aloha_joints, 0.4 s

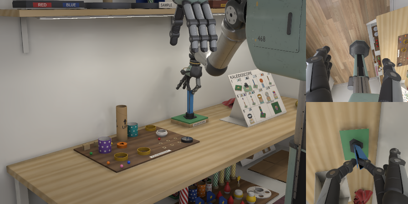R joints -12 43 112 56 -3 -94 -34, -78 -864 183, 3 -11 -99, 36 -93 11, 0, tips 0 -9 145, 23 85 142, 0 7 147, -23 77 145. L joints 145 20 -120 104 -71 47 -102, 476 100 552, 0 0 -100, 0 -100 0, 126, tips 0 76 145, 23 -74 147, 0 -74 147, -23 -74 147. Torso joints 879. Base. Camera 894 872 634, -38 -89 -25, -92 39 0
[2.526, 0.356, -2.087, 1.816, -1.237, 0.823, -1.778, 1.00, 0.000, 0.076, 0.145, 0.023, -0.074, 0.147, 0.000, -0.074, 0.147, -0.023, -0.074, 0.147, -0.203, 0.746, 1.962, 0.975, -0.051, -1.646, -0.602, 0.00, 0.000, -0.009, 0.145, 0.023, 0.085, 0.142, 0.000, 0.007, 0.147, -0.023, 0.077, 0.145, 0.879, 0.000, 0.000, 0.000]

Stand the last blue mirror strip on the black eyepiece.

[2.526, 0.356, -2.087, 1.816, -1.237, 0.823, -1.779, 1.00, 0.000, 0.076, 0.145, 0.023, -0.074, 0.147, 0.000, -0.074, 0.147, -0.023, -0.074, 0.147, -0.202, 0.745, 1.962, 0.974, -0.051, -1.645, -0.602, 0.02, 0.000, -0.011, 0.144, 0.023, 0.086, 0.142, 0.000, 0.009, 0.146, -0.023, 0.080, 0.144, 0.879, 0.000, 0.000, 0.000]
